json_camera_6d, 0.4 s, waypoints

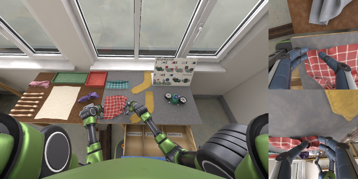R -86 191 896, -64 40 66, -3 84 -54, 27, tips 0 -23 145, 12 21 147, -12 22 146. L -294 227 872, 0 54 84, 20 -83 53, 27, tips 0 23 145, 12 -21 146, -12 -22 146. Base. Head 0 57. Camera 1651, 0 -54 -84
{"right": {"position": [-0.086, 0.191, 0.896], "rotation": [0.767, 0.369, 0.525, -0.033, 0.840, -0.542], "gripper": 0.027, "thumb": [0.000, -0.023, 0.145], "index": [0.012, 0.021, 0.147], "middle": [-0.012, 0.022, 0.146]}, "left": {"position": [-0.294, 0.227, 0.872], "rotation": [-0.979, -0.170, 0.112, 0.203, -0.826, 0.526], "gripper": 0.027, "thumb": [0.000, 0.023, 0.145], "index": [0.012, -0.021, 0.146], "middle": [-0.012, -0.022, 0.146]}, "base": [0.000, 0.000, 0.000], "head": [0.002, 0.999]}

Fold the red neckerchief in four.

{"right": {"position": [-0.081, 0.187, 0.890], "rotation": [0.767, 0.369, 0.525, -0.033, 0.840, -0.542], "gripper": 0.026, "thumb": [0.000, -0.022, 0.145], "index": [0.012, 0.022, 0.147], "middle": [-0.012, 0.022, 0.146]}, "left": {"position": [-0.293, 0.223, 0.866], "rotation": [-0.979, -0.170, 0.112, 0.203, -0.826, 0.526], "gripper": 0.027, "thumb": [0.000, 0.023, 0.145], "index": [0.012, -0.022, 0.146], "middle": [-0.012, -0.023, 0.146]}, "base": [0.000, 0.000, 0.000], "head": [0.002, 0.999]}
